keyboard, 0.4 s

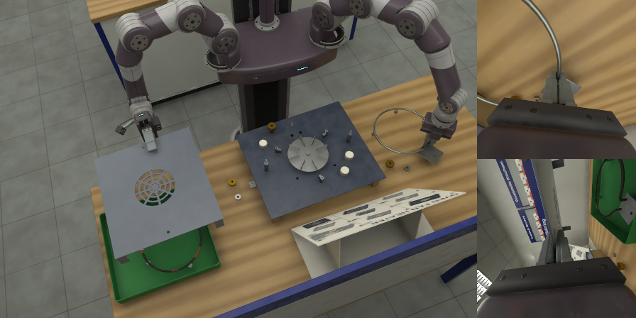R -342 1062 672, 33 -5 -94, 2 100 -5, 8. L 567 1227 765, 1 100 -1, 91 -1 -41, 7. Base. Camera 1277, -6 86 51, 100 7 0

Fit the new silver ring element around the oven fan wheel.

R> x8 L> a3 r72 q16 l1 x7
